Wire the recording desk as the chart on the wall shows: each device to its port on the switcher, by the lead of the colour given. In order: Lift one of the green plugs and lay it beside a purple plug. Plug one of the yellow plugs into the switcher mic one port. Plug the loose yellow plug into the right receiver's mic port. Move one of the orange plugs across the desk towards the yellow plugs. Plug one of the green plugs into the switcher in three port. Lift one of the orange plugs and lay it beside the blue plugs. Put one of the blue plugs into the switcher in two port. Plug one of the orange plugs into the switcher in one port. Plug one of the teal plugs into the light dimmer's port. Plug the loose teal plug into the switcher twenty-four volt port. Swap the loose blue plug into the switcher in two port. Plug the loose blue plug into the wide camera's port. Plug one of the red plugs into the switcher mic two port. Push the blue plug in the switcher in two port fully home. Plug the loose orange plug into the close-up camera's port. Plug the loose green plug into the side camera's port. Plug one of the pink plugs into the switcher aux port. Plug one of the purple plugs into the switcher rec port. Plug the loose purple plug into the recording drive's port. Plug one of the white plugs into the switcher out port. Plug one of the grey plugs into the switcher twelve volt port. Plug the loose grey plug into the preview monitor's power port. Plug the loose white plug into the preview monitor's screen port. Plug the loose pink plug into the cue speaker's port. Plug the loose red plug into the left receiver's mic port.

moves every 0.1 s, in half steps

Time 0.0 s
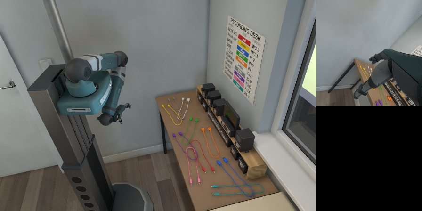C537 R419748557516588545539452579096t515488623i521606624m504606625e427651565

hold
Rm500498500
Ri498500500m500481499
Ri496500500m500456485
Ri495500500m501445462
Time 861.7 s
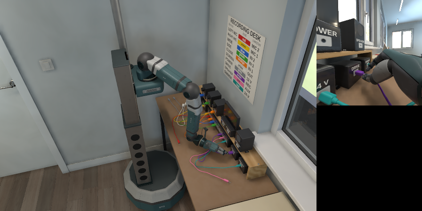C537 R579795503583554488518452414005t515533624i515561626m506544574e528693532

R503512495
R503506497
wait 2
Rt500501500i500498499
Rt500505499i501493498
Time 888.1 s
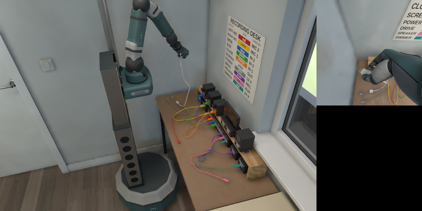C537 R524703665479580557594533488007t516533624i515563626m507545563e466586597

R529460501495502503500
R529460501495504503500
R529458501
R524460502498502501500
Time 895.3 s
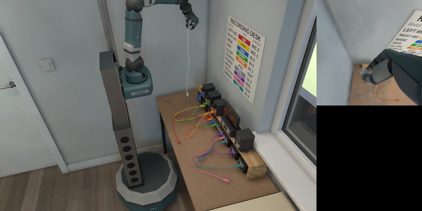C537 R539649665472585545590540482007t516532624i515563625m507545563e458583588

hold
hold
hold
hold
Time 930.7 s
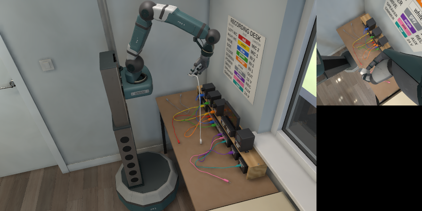C537 R530674544427565479553573544006t516533624i516563625m507545563e476588567

R437538471500516500500t502513496i502487496
R437540469500516500500t502514495i502485495
R439544469500518500500t502516495i502484495
R442550468498520500500t502518494i503482494
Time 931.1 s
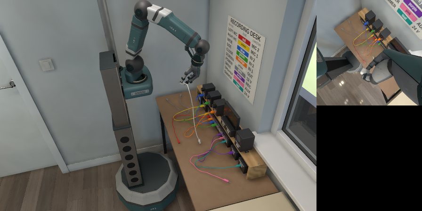C537 R517683537425565488558573537006t517534624i515563625m507545563e471586565

R445556464498522500500i503482494
R449562463500522500500
R455568463498522500500
R464576469497522497500
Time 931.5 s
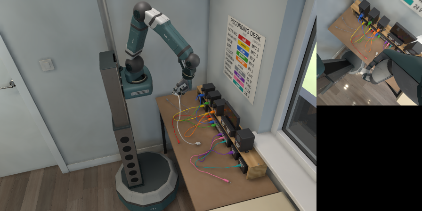C537 R505696530424566501563573527006t517534624i516563625m507545563e471587560

R472580477495522497500
R484586490491522494500
R496590501487522493500
R507590516484520490500
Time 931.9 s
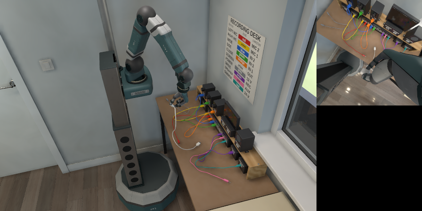C537 R501714527427568509569572512006t517534624i516563625m507545563e476591553

R514586526482520488500
R518584529483520486500
R520584529483520484500
R518582529484522482500
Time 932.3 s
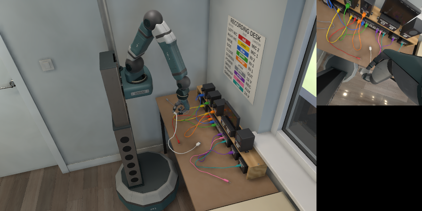C537 R505733533435575511575566493006t517534624i516563625m507545563e484596549

R516578526484526480500
R515572524485530478500
R513566522487530476500
R512560519489530477500
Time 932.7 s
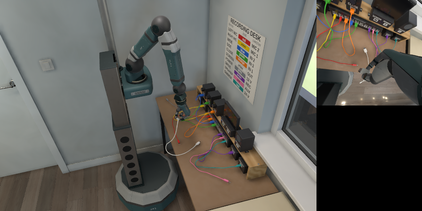C537 R508749538450585515580552471006t517534624i516563625m507545563e493603546

R512556517489530475500
R510554517491530475500
R508552516494530474500
R508550516496530474500
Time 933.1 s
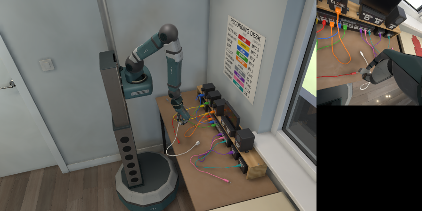C537 R511760541469593519579536450006t517534624i516563625m507545563e502613542

R507550514496528474500
R506542512497522479500
R504530509500516484500
R503516505500510490500t502514495i502484495
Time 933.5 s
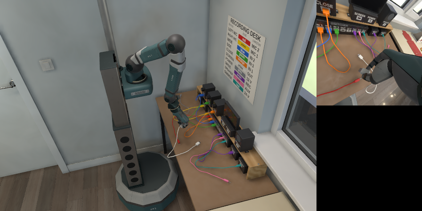C537 R513769543487597522574524437006t517534624i516563625m507545563e510625539

Rt501509497i500490497m500500499
Rt501507498i500492498
hold
hold
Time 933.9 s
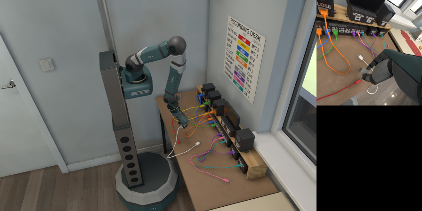C537 R513770544489597522573523436006t517533624i515563626m507545562e511626539

hold
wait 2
R491504488500506500500
R479506475500512500500
R473508467500516500500
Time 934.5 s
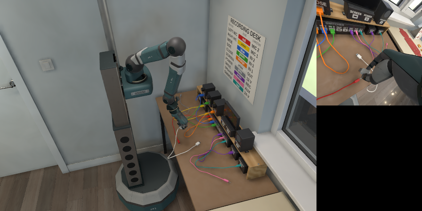C537 R512771541490597522570523433007t517533624i515563626m507545562e509627536

R473508465500516500500
R474508469500514500500
R479506475500512500500
R487504485
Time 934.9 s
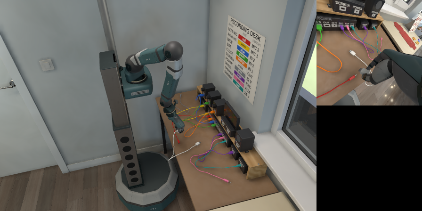C537 R507772535492597523563523426007t517533624i515563626m507545562e506629529

hold
R499500498
hold
R499500498500500500500
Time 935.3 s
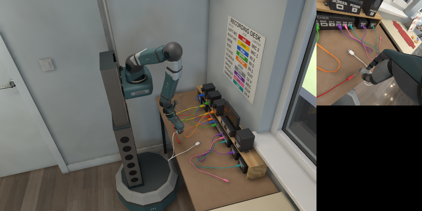C537 R506773534492597523562523425007t517533624i515563626m507545562e505630528

hold
R500500500
B501500500
Rt500507498 B509500504
B524500510
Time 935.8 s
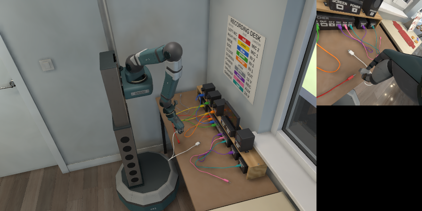C537 R507772535493597523562523425007t517533624i515563626m507545562e506630529

B540501516
B549501519
B552501519
B546501517
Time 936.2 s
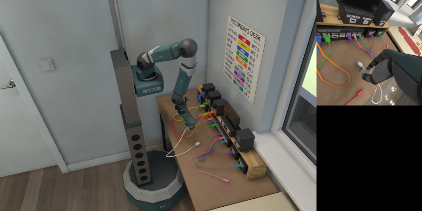C537 R528773543491597523566523428007t516533624i515563626m507545562e527630537

B535500514
B519500507
B512500500
B518500493
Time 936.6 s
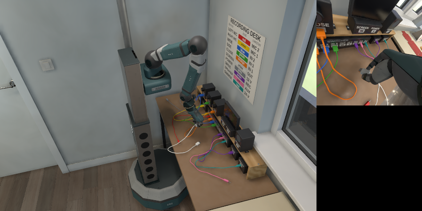C537 R539773548490597522568523430007t516533624i515563626m507545562e538630542

B534500486
B547499481
B552499479
B548499481
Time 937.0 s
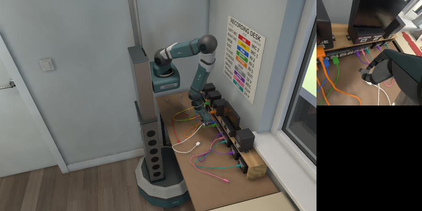C537 R554773549491597523564523427007t516533624i515563626m507545562e553630543

B538499485
B522500491
Rt499507498i501491497
hold
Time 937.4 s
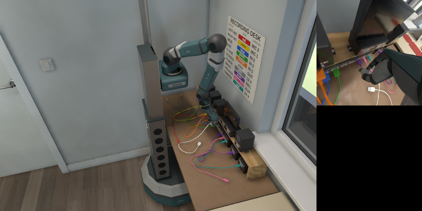C537 R563773549492597523562523425007t516533624i515563626m507545562e562630543

hold
hold
hold
hold
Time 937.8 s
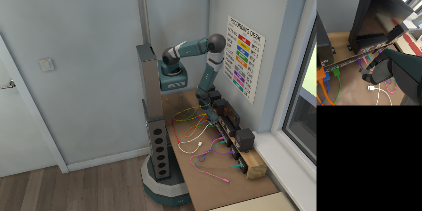C537 R563773549492597523562523425007t515532624i515563625m507545562e562630543

hold
hold
hold
hold
